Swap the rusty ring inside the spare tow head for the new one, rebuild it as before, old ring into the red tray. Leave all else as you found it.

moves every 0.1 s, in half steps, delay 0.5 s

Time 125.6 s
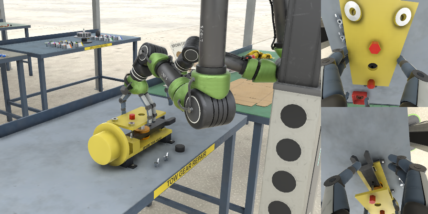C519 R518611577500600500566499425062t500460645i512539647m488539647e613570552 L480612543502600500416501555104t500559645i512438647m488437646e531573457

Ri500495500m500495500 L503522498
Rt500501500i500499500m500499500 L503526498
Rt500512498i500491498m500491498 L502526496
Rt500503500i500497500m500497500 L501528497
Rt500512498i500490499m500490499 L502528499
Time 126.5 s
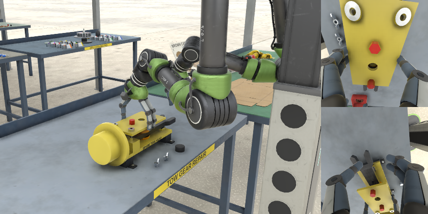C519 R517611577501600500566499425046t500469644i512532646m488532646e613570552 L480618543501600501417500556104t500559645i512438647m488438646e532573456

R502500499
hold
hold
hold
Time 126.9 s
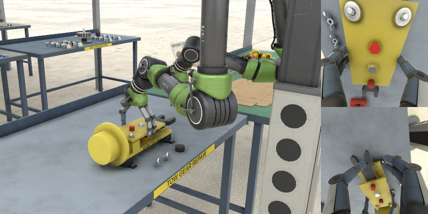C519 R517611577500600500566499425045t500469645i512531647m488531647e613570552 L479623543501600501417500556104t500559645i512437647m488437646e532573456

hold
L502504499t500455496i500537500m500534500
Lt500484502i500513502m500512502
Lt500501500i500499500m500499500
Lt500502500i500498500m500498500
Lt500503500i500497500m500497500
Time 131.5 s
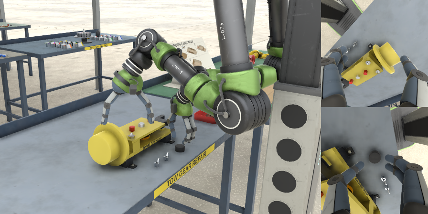C519 R519631543500600500566500425047t500467645i512532647m488532646e610571564 L476598500499600500402499480123t500571645i512430646m488430646e547569441

R501532502 Lt500488500i500512500m500513500
R502538499 Lt500488500i500512500m500513500
R500536500 Lt500488500i500513500m500513500
R502532499 Lt500488500i500512500m500513500
R500522500 Lt500488500i500512500m500513500
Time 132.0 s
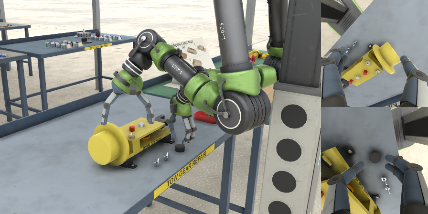C519 R519632544500600500566500425047t500467645i512532647m488532646e610571564 L476599500499600500402499480114t500567645i512435647m488435646e547569441

Lt500488500i500512500m500513500
Lt500488500i500512500m500512500
Lt500488500i500512500m500512500
Lt500488500i500512500m500512500
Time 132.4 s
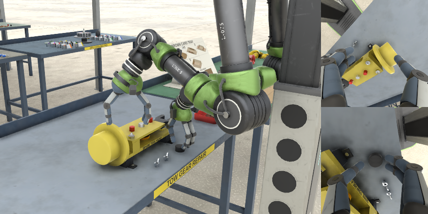C519 R519637544500600500566500425047t500467645i512532647m488532646e609571564 L476599500499600500402499480083t500551645i512450646m488451646e547569441

Lt500488500i500512500m500511500
Lt500494499i500504500m500504500
Lt500479493i500516496m500516496
Lt500496499i500503499m500502499
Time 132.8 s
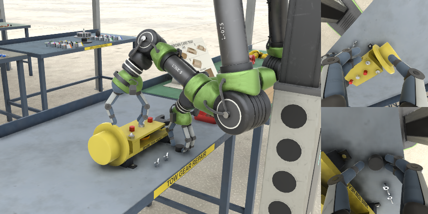C519 R519640544500600500566500425047t500467645i512532647m488532646e609571564 L476599500499600500402499480055t500537645i512464646m488465646e547569441

Lt500482494i500515496m500514496
Rt500504500i500496500m500496500 Lt500506503i500497502m500496502
Ri500495500m500495500 Lt500507503
Rt500505500i500495500
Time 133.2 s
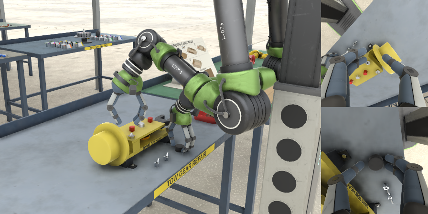C519 R519640544500600500566500425047t500467645i512532647m488532646e609571564 L476599500499600500402499480033t500525645i512475646m488476646e547569441

Rt500505500i500495500m500495500
Rt500505500i500495500m500495500
Rt500504500i500495500m500495500
Rt500504500i500495500m500495500
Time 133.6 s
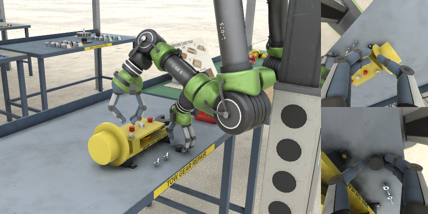C519 R519640544500600500566500425045t500469645i512531647m488531646e609571564 L476599500499600500402499480013t500514643i512483645m488484645e547569441

Rt500502500i500495500m500495500
Rt500508497i500494498m500494498
Rt500526488i500480492m500481492
Rt500541476i500468485m500469485
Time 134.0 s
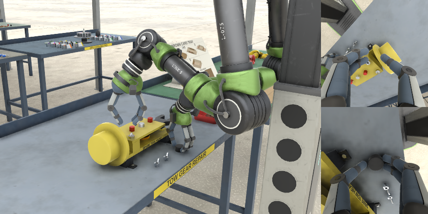C519 R519640544500600500566500425033t500475645i512525647m488525646e609571564 L476599500499600500402499480026t500523645i512479647m488479646e547569441

Rt500543472i500464482m500465483
R502498499i500464481m500465482
R502486499t500540475i500463481
R502472499m500464482
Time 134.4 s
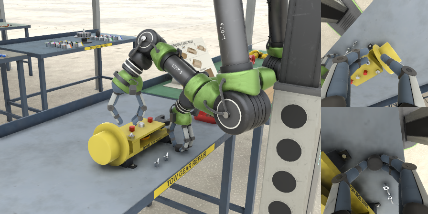C519 R519640544500600500566500425027t500477644i512522646m488522646e609571564 L476599500499600500402499480026t500523645i512479647m488479646e547569441

R502450499
R502432499
R500408500
R498392501
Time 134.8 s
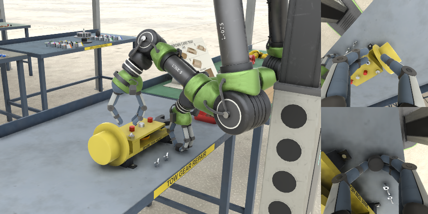C519 R519639544500600500566500425024t500480643i512522646m488521646e609571564 L476599500499600500402499480026t500523645i512479647m488479646e547569441

R481386504
R457396506
R423424510
R393454515
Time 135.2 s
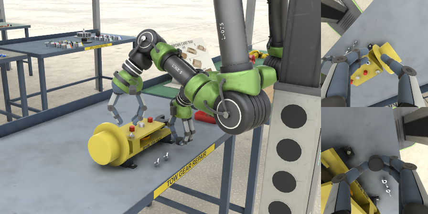C519 R519630544500600500566500425024t500480643i512522646m488521646e610571564 L476599500499600500402499480026t500523645i512479647m488479646e547569441

R370480519
R360492521
R373496520
R396500516t500539476i500463480
